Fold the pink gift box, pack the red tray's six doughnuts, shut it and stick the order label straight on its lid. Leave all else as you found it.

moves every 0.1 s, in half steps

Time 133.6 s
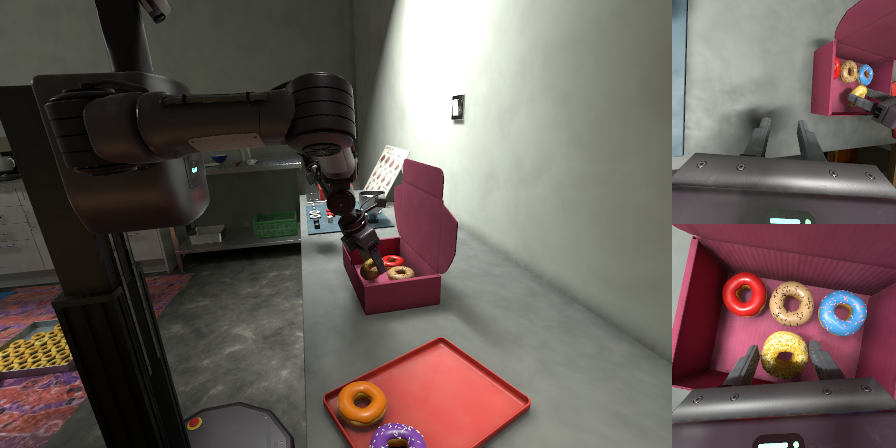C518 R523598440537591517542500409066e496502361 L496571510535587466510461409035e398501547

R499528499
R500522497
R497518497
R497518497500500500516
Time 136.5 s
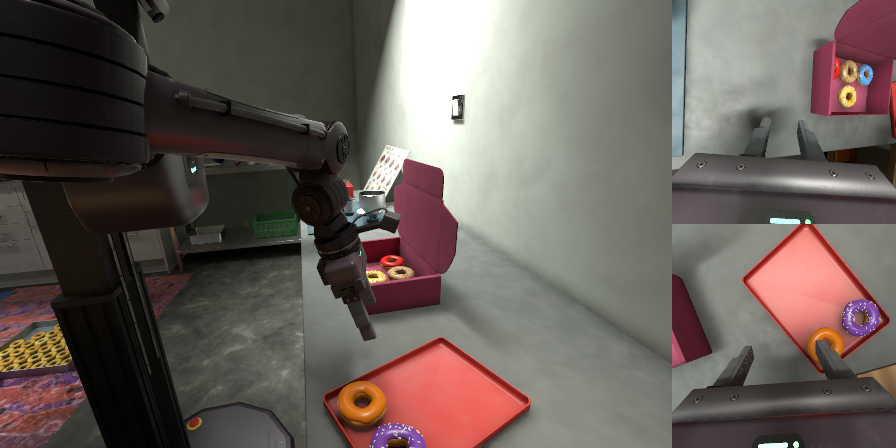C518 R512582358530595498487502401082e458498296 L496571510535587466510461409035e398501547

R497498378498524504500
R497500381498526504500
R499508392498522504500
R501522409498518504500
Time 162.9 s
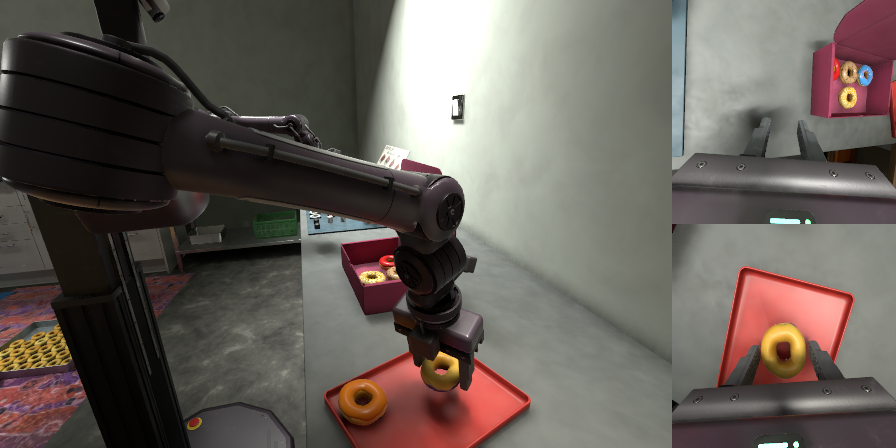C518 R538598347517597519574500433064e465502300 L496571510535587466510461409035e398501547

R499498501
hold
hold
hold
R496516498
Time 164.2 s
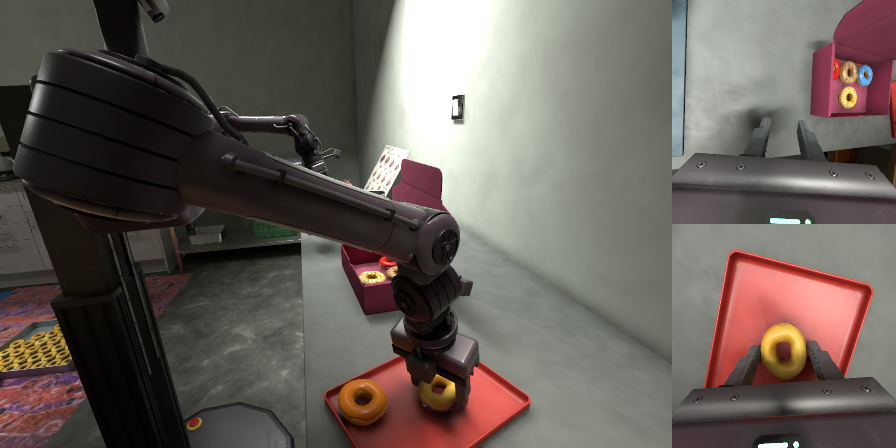C518 R537608347517597519574500433071e467504302 L496571510535587466510461409035e398501547

R499502499
hold
hold
hold
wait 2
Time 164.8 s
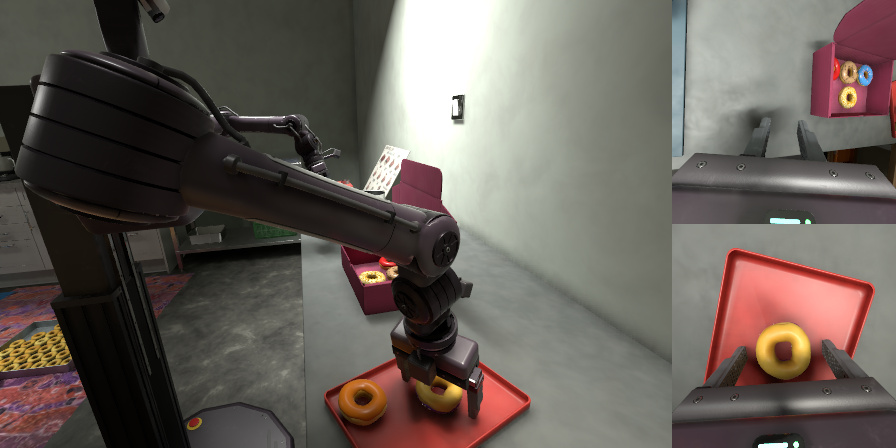C518 R537608347517597519574500433099e467504302 L496571510535587466510461409035e398501547

R497498500493488504497
R497498500486476508500
R499498499481472509500
R499498499480472510500
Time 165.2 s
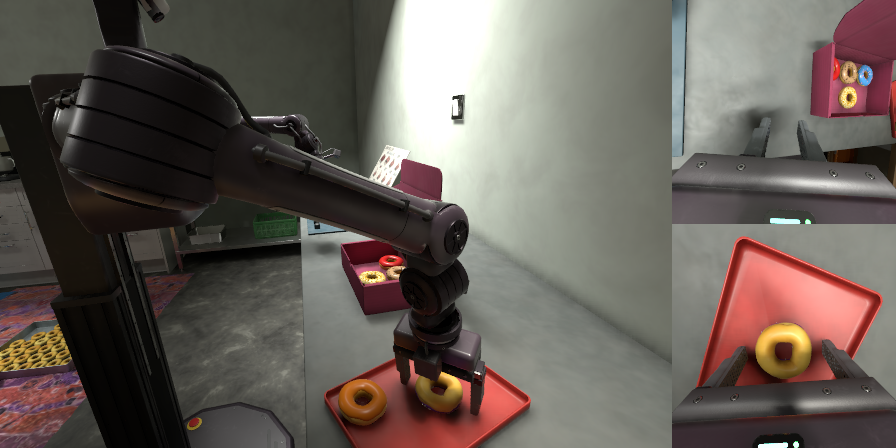C518 R537608346510599512583498445099e472503306 L496571510535587466510461409035e398501547

R499496499480472510500
R497496497481472509497
R497498497481474509500
R497498497478474509497
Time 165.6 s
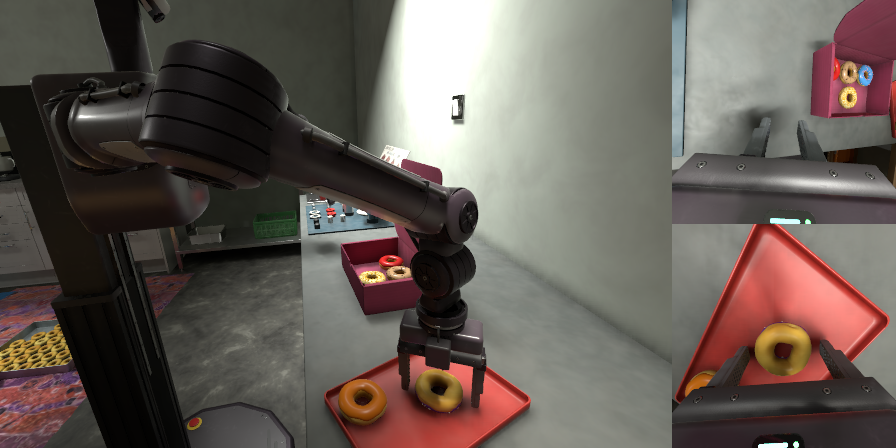C518 R537608346501600499593498464093e480502314 L496571510535587466510461409035e398501547

R497498497477474508500
R499498499477474505497
R497498497476474503500
R499498496476476503500
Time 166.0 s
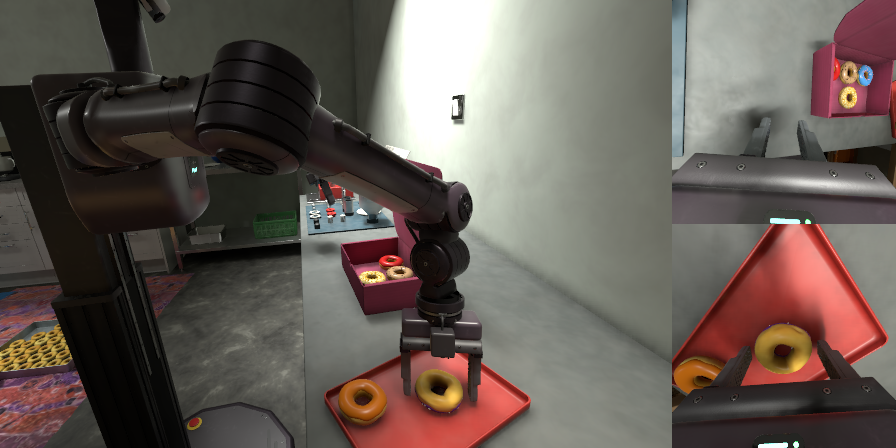C518 R537608346499598481599498484087e486500323 L496571510535587466510461409035e398501547

R499498496474478502500
R499500499473478500497
R499500499473476500500
R499498499474476502500
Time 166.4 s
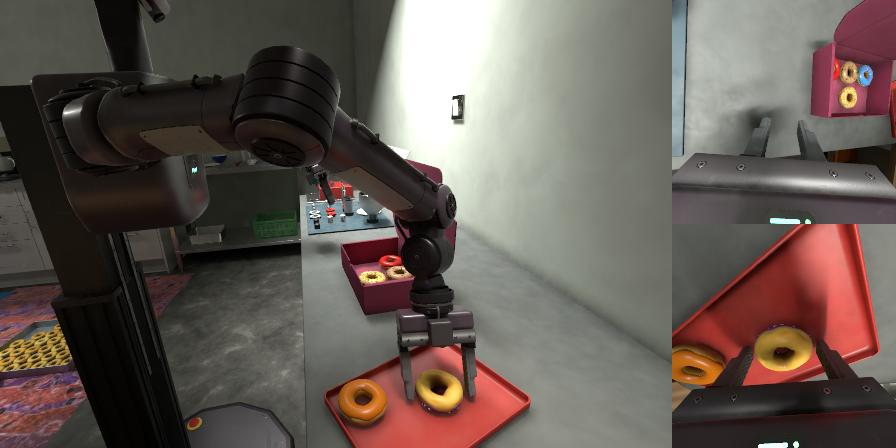C518 R537608345503592462600498502084e490500332 L496571510535587466510461409035e398501547

R500498497474482502500
R500498497473486500500
R499498499473492497500
R497500497476498498500
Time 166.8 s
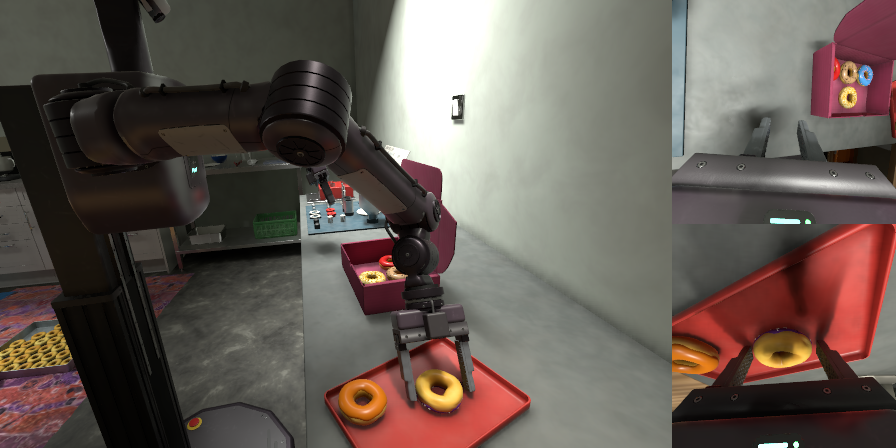C518 R537607345507583444599500513084e494502343 L496571510535587466510461409035e398501547

R497500497486500497500
R499498499496500498500
hold
R497500497500500500497
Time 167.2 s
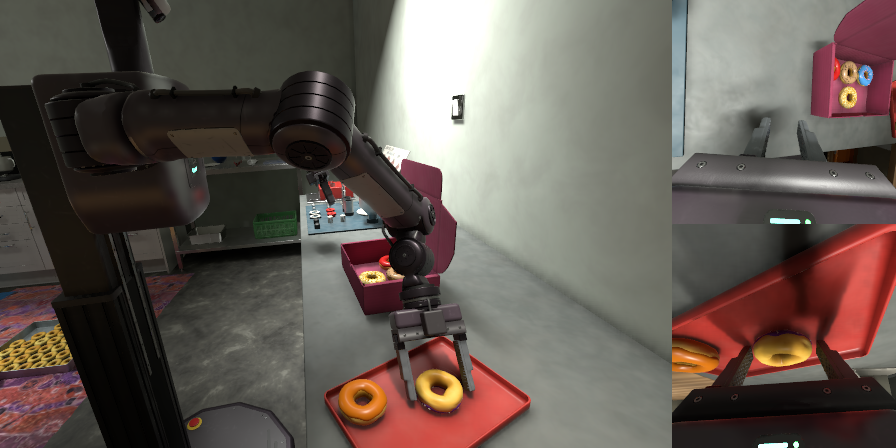C518 R537607345508579439599500514084e495503347 L496571510535587466510461409035e398501547

R497500497500500500496
hold
hold
hold
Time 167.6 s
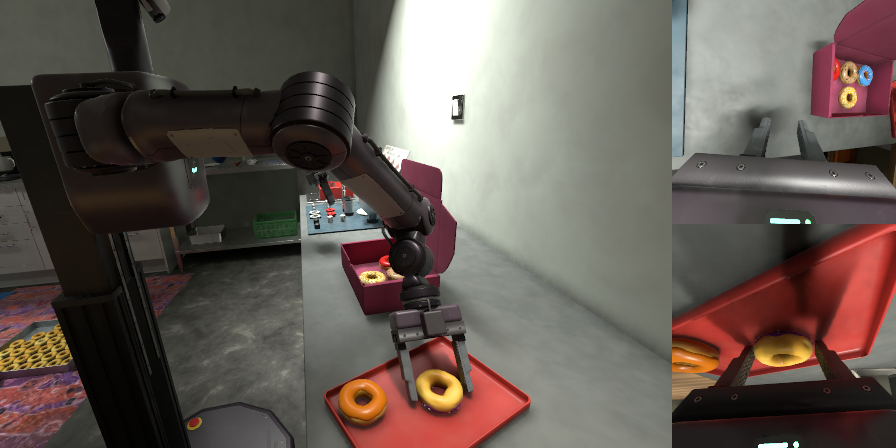C518 R537607345508579439599500514080e495504347 L496571510535587466510461409035e398501547

R499500499500500500497
hold
R496500498500500500497
hold
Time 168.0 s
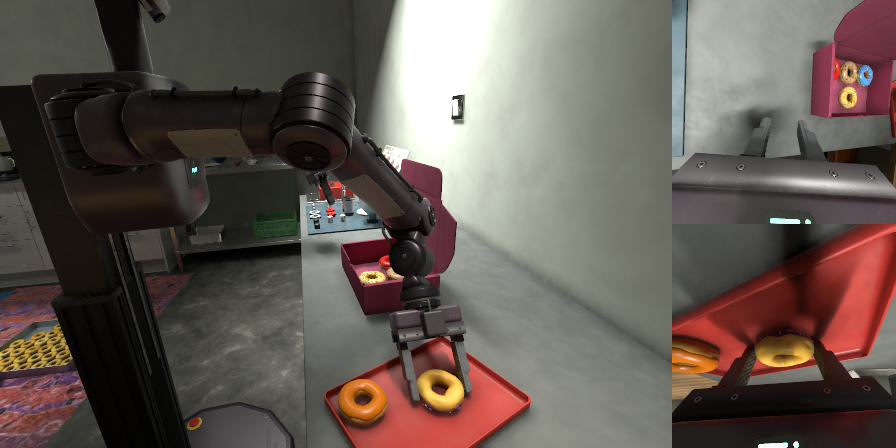C518 R537607345508579439599500514074e495504347 L496571510535587466510461409035e398501547

R499498499501500499497
hold
R499498499500500500500
hold
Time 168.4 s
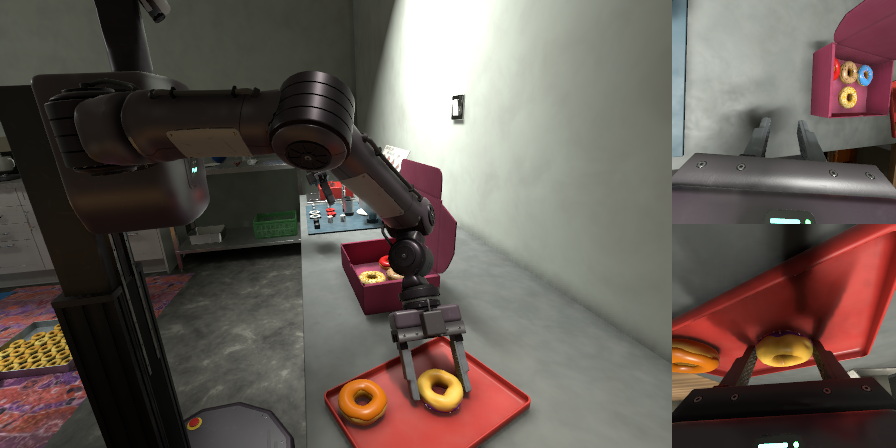C518 R537607345508579439599500514072e495504347 L496571510535587466510461409035e398501547

R497500497
R497500497500500500497
R497500497500500500496
R499498499500500500509
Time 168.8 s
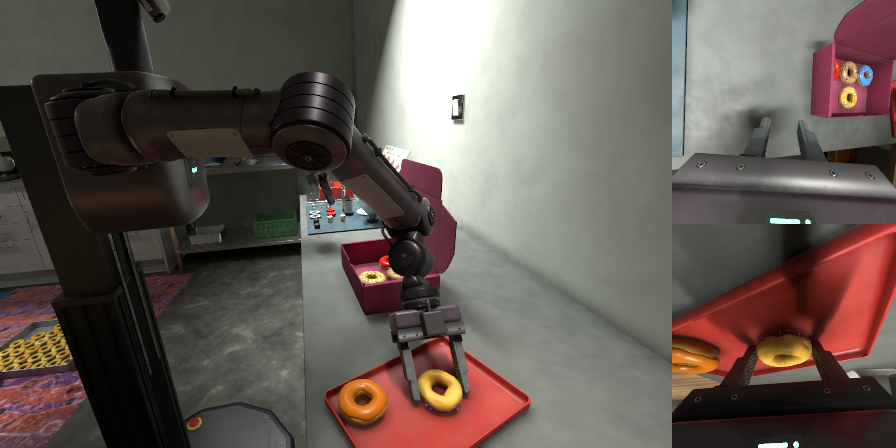C518 R537607345508579439599500514070e495504347 L496571510535587466510461409035e398501547

R499498499500500500497
R499498499500500500496
R499498499500500500509
hold
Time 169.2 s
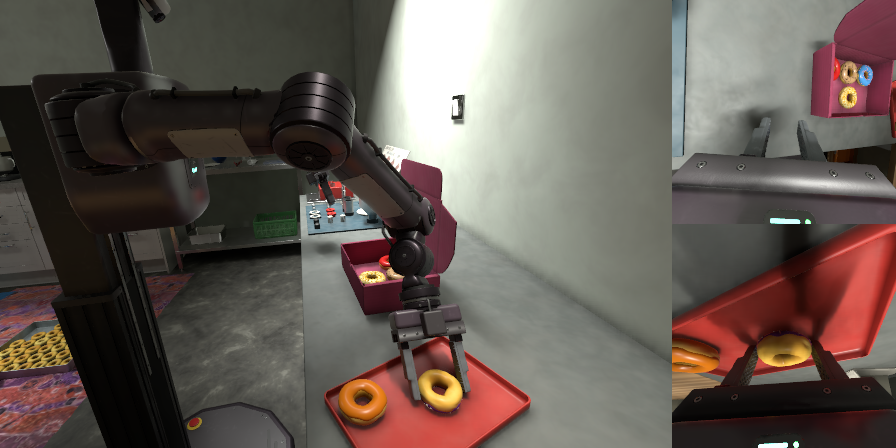C518 R537607345508579439599500514070e495504347 L496571510535587466510461409035e398501547

R497500497501500499509
R497500497501500499509
hold
hold
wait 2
